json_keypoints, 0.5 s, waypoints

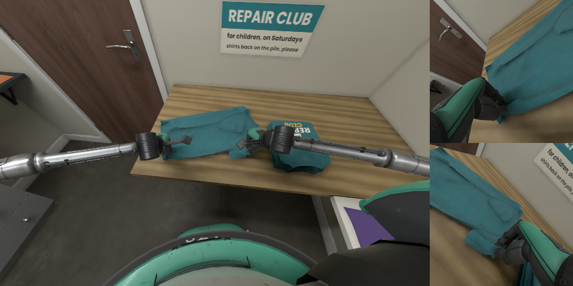R 414 -209 45, 1 0 -100, 100 -1 1, 0, tips 15 40 124, 22 52 126, 4 52 126, -12 47 122, -28 49 109. L 456 123 26, 0 0 -100, -100 -9 0, 0, tips 14 -38 126, 20 -51 126, 2 -47 125, -12 -47 122, -27 -49 109. Base. Head -9 49. Camera 110 -12 534, 58 -10 -81, -15 -99 1
{"right": {"points": [413.1, -208.9, 164.8, 404.0, -208.8, 44.7, 424.0, -209.0, 44.9], "thumb": [14.6, 39.7, 124.3], "index": [21.9, 52.4, 126.3], "middle": [4.3, 52.2, 125.7], "ring": [-12.5, 47.4, 121.7], "little": [-27.9, 49.4, 109.4]}, "left": {"points": [456.0, 122.3, 145.8, 446.4, 121.8, 25.8, 466.3, 123.6, 25.9], "thumb": [14.2, -38.3, 125.6], "index": [19.6, -51.3, 125.8], "middle": [2.4, -47.1, 125.3], "ring": [-12.4, -47.0, 121.7], "little": [-27.2, -49.3, 109.3]}, "base": [0.0, 0.0, 0.000], "head": [-0.150, 0.861]}

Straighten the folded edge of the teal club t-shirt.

{"right": {"points": [437.2, -208.0, 200.1, 427.6, -208.0, 80.1, 447.6, -207.7, 80.1], "thumb": [18.8, 69.6, 110.3], "index": [18.8, 33.4, 117.9], "middle": [4.2, 42.7, 121.1], "ring": [-12.4, 47.7, 121.9], "little": [-27.8, 49.4, 109.4]}, "left": {"points": [459.4, 122.8, 159.4, 448.8, 122.4, 39.4, 468.7, 124.1, 39.3], "thumb": [18.9, -73.0, 108.7], "index": [19.5, -32.1, 117.9], "middle": [4.6, -39.3, 121.0], "little": [-27.1, -49.2, 109.3]}, "base": [0.2, -0.1, 0.000]}
